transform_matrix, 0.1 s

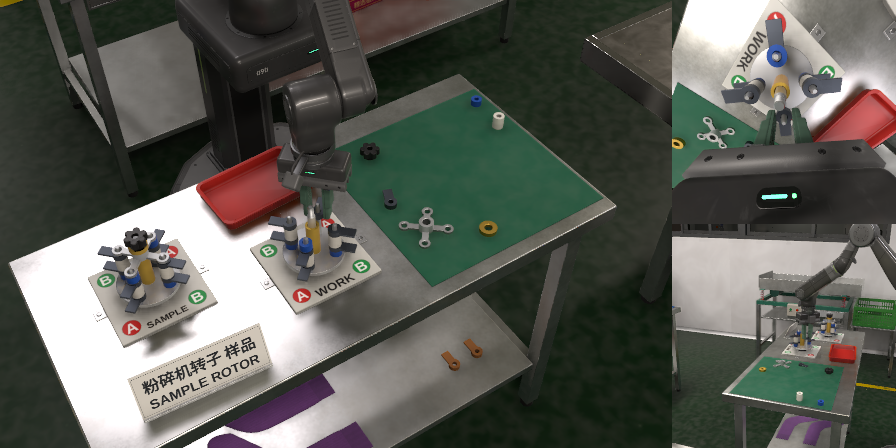R 601 -199 802, 0 0 -100, -73 -68 0, 22. Base. Camera 1450 -664 1802, -59 35 -73, 54 84 -3
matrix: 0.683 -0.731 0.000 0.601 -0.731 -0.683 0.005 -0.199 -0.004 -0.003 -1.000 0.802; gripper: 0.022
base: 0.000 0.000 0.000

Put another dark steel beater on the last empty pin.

matrix: 0.683 -0.731 0.001 0.601 -0.731 -0.683 0.005 -0.199 -0.003 -0.004 -1.000 0.775; gripper: 0.017
